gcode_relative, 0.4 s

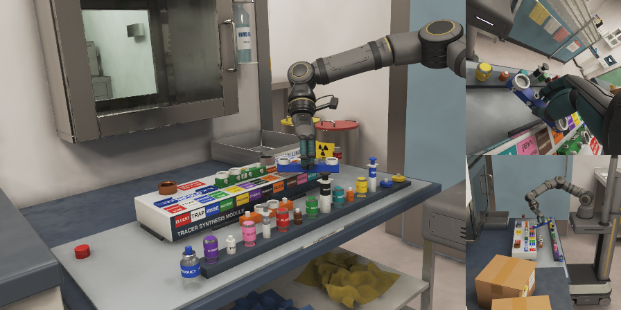R 447 185 883, 0 0 -100, -65 76 0, 14, tips 13 27 104, 20 54 105, 5 54 105. Base. Camera -174 867 1145, 77 -58 -25, -61 -79 -7

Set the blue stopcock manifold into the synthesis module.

G91 G1 X0.8 Y1.0 Z-0.4 A-0.1 B0.0 C-1.4 S0.1
